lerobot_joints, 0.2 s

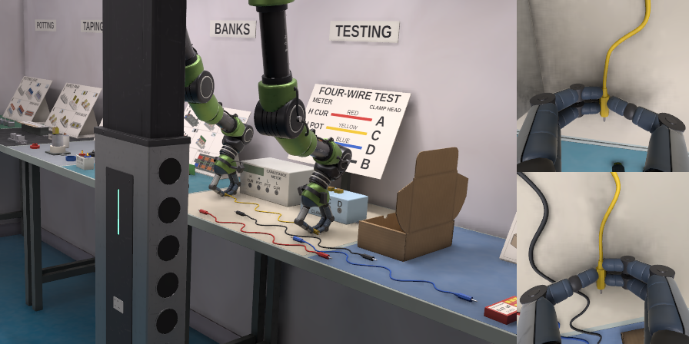R joints -13 5 68 14 -107 22, 398 -123 -3, 5 -1 -100, 99 -16 5, 5, tips 0 -14 126, 12 8 129, -12 8 129. L joints 18 22 44 -10 -102 -15, 469 367 -3, 5 0 -100, -100 -3 -5, 5, tips 0 14 126, 12 -8 129, -12 -9 129. Torso joints 838. Base. Camera -957 -1302 528, 68 71 -19, 73 -68 5
{"right_j1.pos": -13.1, "right_j2.pos": 5.1, "right_j3.pos": 67.9, "right_j4.pos": 13.9, "right_j5.pos": -107.5, "right_j6.pos": 22.4, "right_grip.pos": 4, "right_thumb_x.pos": 0.0, "right_thumb_y.pos": -14.0, "right_thumb_z.pos": 125.7, "right_index_x.pos": 11.5, "right_index_y.pos": 7.8, "right_index_z.pos": 129.1, "right_middle_x.pos": -11.5, "right_middle_y.pos": 8.5, "right_middle_z.pos": 129.2, "left_j1.pos": 18.2, "left_j2.pos": 22.3, "left_j3.pos": 43.6, "left_j4.pos": -10.1, "left_j5.pos": -102.0, "left_j6.pos": -15.1, "left_grip.pos": 4, "left_thumb_x.pos": 0.0, "left_thumb_y.pos": 13.7, "left_thumb_z.pos": 125.8, "left_index_x.pos": 11.5, "left_index_y.pos": -8.5, "left_index_z.pos": 129.0, "left_middle_x.pos": -11.5, "left_middle_y.pos": -8.9, "left_middle_z.pos": 129.2, "t1.pos": 837.9, "forward.pos": 0.0, "left.pos": 0.0, "turn_left.pos": 0.0}

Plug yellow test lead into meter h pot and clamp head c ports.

{"right_j1.pos": -13.0, "right_j2.pos": 5.4, "right_j3.pos": 67.5, "right_j4.pos": 13.8, "right_j5.pos": -107.2, "right_j6.pos": 22.3, "right_grip.pos": 0, "right_thumb_x.pos": 0.0, "right_thumb_y.pos": -4.0, "right_thumb_z.pos": 121.1, "right_index_x.pos": 11.5, "right_index_y.pos": 0.3, "right_index_z.pos": 124.7, "right_middle_x.pos": -11.5, "right_middle_y.pos": 0.6, "right_middle_z.pos": 125.2, "left_j1.pos": 18.1, "left_j2.pos": 22.6, "left_j3.pos": 43.2, "left_j4.pos": -10.0, "left_j5.pos": -101.7, "left_j6.pos": -15.0, "left_grip.pos": 0, "left_thumb_x.pos": 0.0, "left_thumb_y.pos": 3.6, "left_thumb_z.pos": 121.4, "left_index_x.pos": 11.5, "left_index_y.pos": -1.2, "left_index_z.pos": 124.8, "left_middle_x.pos": -11.5, "left_middle_y.pos": -1.6, "left_middle_z.pos": 125.8, "t1.pos": 837.3, "forward.pos": -0.2, "left.pos": 0.0, "turn_left.pos": 0.0}
